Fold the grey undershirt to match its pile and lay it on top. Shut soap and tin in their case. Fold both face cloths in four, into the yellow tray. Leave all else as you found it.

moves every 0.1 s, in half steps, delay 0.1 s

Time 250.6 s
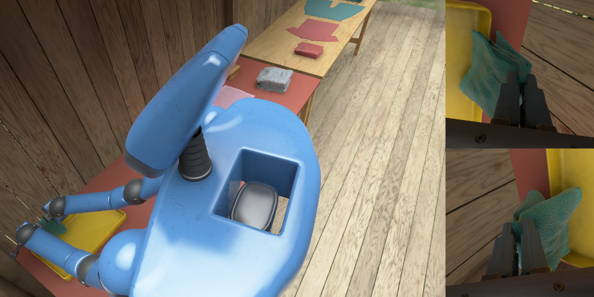C547 R296777422438574527561567458011e410717409 L284777402449574544435434537009e386729342

hold
hold
hold
hold
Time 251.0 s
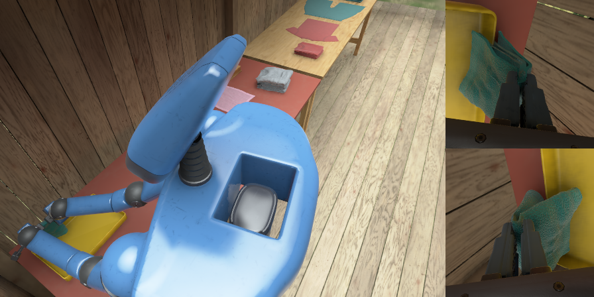C547 R296780422438574527561567458011e410722409 L283780402449574544435433536009e386733342

hold
hold
hold
hold
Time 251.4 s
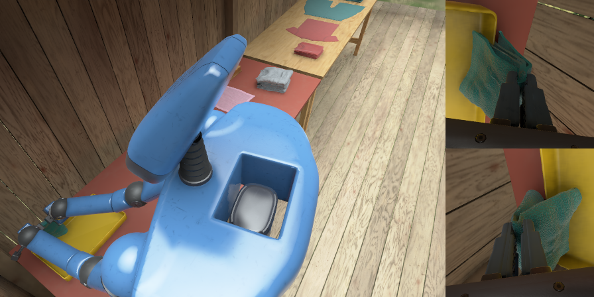C547 R296780422438574527561567458011e410722409 L283780402449574544435434536009e386733342

hold
hold
R506504498 L504504494
R508508493499500498500 L509510490499498498500
R514514488 L514514486497498499500
